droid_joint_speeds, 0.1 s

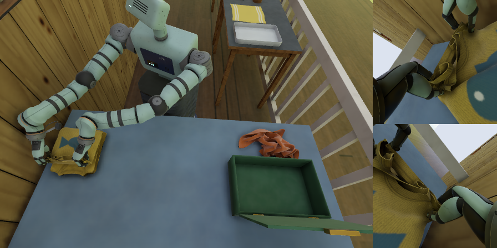R joints 81 20 9 34 52 -75 -10, 775 -198 874, 10 5 -99, 87 48 11, 2, tips 12 31 104, 14 46 105, 3 45 105. L joints 97 10 -66 42 63 -79 82, 710 -51 875, 10 5 -99, -99 -2 -10, 3, tips 13 -29 105, 17 -45 106, 2 -43 105. Torso joints 171. Base. Camera 799 453 1697, -50 -19 -85, -43 90 5

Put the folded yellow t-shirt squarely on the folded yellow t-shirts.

[0.20, 0.01, -0.03, -0.50, -0.04, 0.29, -0.25, 1.00, 0.000, 0.000, 0.000, 0.000, 0.000, 0.000, 0.000, 0.000, 0.000, 0.00, -0.09, -0.01, -0.22, -0.03, 0.14, -0.14, 1.00, 0.000, 0.000, 0.000, 0.000, 0.000, 0.000, 0.000, 0.000, 0.000, 0.000, 0.000, 0.000, 0.00]
